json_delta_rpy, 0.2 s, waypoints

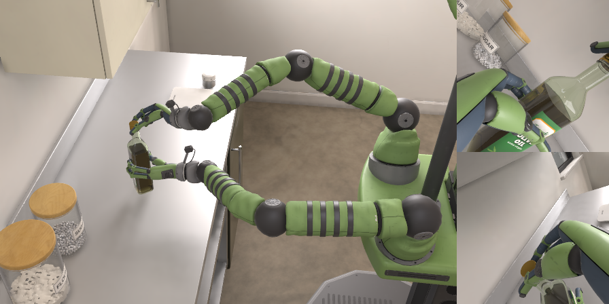R 938 -42 282, 84 27 -47, 31 -95 1, 17, tips 16 20 148, 15 68 144, 6 36 77. L 935 -61 131, 77 -62 -14, -63 -78 0, 65, tips 15 -5 147, 23 -84 145, 6 -85 146. Camera 438 1355 1400, 10 -76 -64, -99 -13 0

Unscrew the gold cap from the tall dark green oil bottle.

{"right": {"position": {"x": -1.8, "y": 1.4, "z": -0.4}, "rotation": {"roll": 0.4, "pitch": 0.5, "yaw": 11.5}, "grip": 0.01, "thumb": {"thumb_x": 0.4, "thumb_y": 19.9, "thumb_z": -1.2}, "index": {"index_x": 2.3, "index_y": -24.2, "index_z": -8.1}, "middle": {"middle_x": 0.0, "middle_y": 0.0, "middle_z": -4.0}}, "left": {"position": {"x": 0.1, "y": -0.4, "z": -1.3}, "rotation": {"roll": -0.1, "pitch": -0.1, "yaw": -0.1}, "grip": 0.42, "thumb": {"thumb_x": 1.7, "thumb_y": -37.5, "thumb_z": 0.2}, "index": {"index_x": -2.7, "index_y": 35.5, "index_z": -9.1}, "middle": {"middle_x": -0.1, "middle_y": 17.2, "middle_z": -4.1}}}
